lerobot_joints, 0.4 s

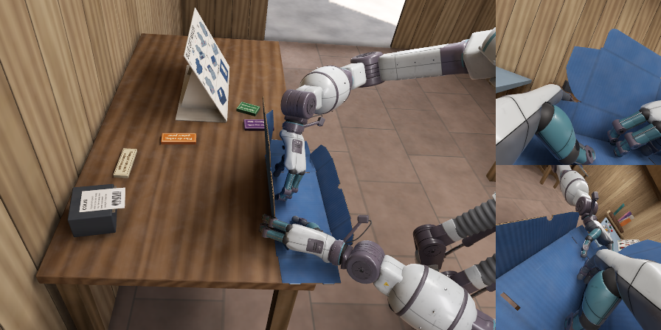R joints 80 40 -59 101 78 -62 -55, 723 -55 807, 31 1 -95, -12 99 -2, 80, tips 21 8 153, 29 107 155, 6 108 154. L joints 38 37 -28 110 20 -18 75, 732 100 809, 39 -80 -46, -91 -27 -31, 79, tips 28 -10 154, 31 -110 154, 6 -108 155. Torso joints 413. Base. Camera 900 818 1673, -6 -74 -67, -100 2 7
{"right_j1.pos": 79.6, "right_j2.pos": 39.5, "right_j3.pos": -59.0, "right_j4.pos": 100.8, "right_j5.pos": 77.7, "right_j6.pos": -62.0, "right_j7.pos": -55.0, "right_grip.pos": 67, "right_thumb_x.pos": 21.3, "right_thumb_y.pos": 7.8, "right_thumb_z.pos": 153.3, "right_index_x.pos": 28.7, "right_index_y.pos": 107.2, "right_index_z.pos": 154.9, "right_middle_x.pos": 5.5, "right_middle_y.pos": 108.4, "right_middle_z.pos": 154.4, "left_j1.pos": 37.7, "left_j2.pos": 37.2, "left_j3.pos": -28.3, "left_j4.pos": 109.6, "left_j5.pos": 19.8, "left_j6.pos": -18.1, "left_j7.pos": 75.3, "left_grip.pos": 66, "left_thumb_x.pos": 27.7, "left_thumb_y.pos": -9.6, "left_thumb_z.pos": 153.6, "left_index_x.pos": 30.8, "left_index_y.pos": -109.7, "left_index_z.pos": 154.4, "left_middle_x.pos": 6.0, "left_middle_y.pos": -108.4, "left_middle_z.pos": 154.9, "t1.pos": 412.9, "forward.pos": 0.0, "left.pos": 0.0, "turn_left.pos": 0.0}

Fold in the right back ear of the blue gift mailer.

{"right_j1.pos": 79.9, "right_j2.pos": 39.0, "right_j3.pos": -59.9, "right_j4.pos": 100.1, "right_j5.pos": 76.7, "right_j6.pos": -62.8, "right_j7.pos": -55.0, "right_grip.pos": 68, "right_thumb_x.pos": 21.5, "right_thumb_y.pos": 7.7, "right_thumb_z.pos": 153.3, "right_index_x.pos": 33.2, "right_index_y.pos": 110.0, "right_index_z.pos": 155.1, "right_middle_x.pos": 5.4, "right_middle_y.pos": 108.8, "right_middle_z.pos": 154.5, "left_j1.pos": 37.4, "left_j2.pos": 36.3, "left_j3.pos": -28.7, "left_j4.pos": 107.5, "left_j5.pos": 19.3, "left_j6.pos": -15.8, "left_j7.pos": 74.7, "left_grip.pos": 68, "left_thumb_x.pos": 16.4, "left_thumb_y.pos": -6.1, "left_thumb_z.pos": 153.0, "left_index_x.pos": 29.8, "left_index_y.pos": -107.7, "left_index_z.pos": 154.4, "left_middle_x.pos": 6.0, "left_middle_y.pos": -108.5, "left_middle_z.pos": 154.9, "t1.pos": 411.9, "forward.pos": 0.0, "left.pos": -0.1, "turn_left.pos": 0.0}
